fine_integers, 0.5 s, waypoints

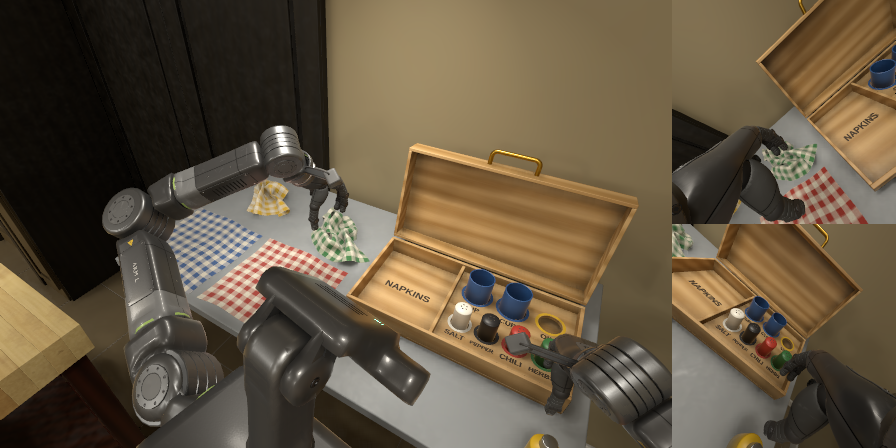R 442 -212 139, 1 0 -100, 98 19 1, 66, tips 15 6 125, 24 87 125, 7 87 125, -10 40 66, -22 39 60. L 499 300 214, 0 0 -100, -100 0 0, 72, tips 15 -3 124, 24 -90 125, 7 -90 125, -10 -41 66, -22 -40 59. Base. Camera -24 -144 724, 61 49 -62, 62 -78 -1
44214,-21172,13928,19945,24109,103,6565,1488,644,12471,2378,8736,12544,667,8681,12491,-995,4005,6590,-2155,3916,5976,49919,30029,21392,-22207,22193,27,7166,1477,-334,12444,2393,-8987,12513,672,-9013,12508,-981,-4054,6601,-2154,-3953,5926,0,0,0

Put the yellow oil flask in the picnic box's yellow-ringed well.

38314,-24107,9542,20092,24079,10,6606,1501,614,12471,2374,8754,12543,663,8698,12494,-1011,3993,6560,-2090,3950,5927,49883,29987,21420,-22206,22189,31,7155,1484,-287,12442,2390,-9003,12512,665,-8977,12502,-982,-4058,6616,-2136,-3953,5928,0,0,0
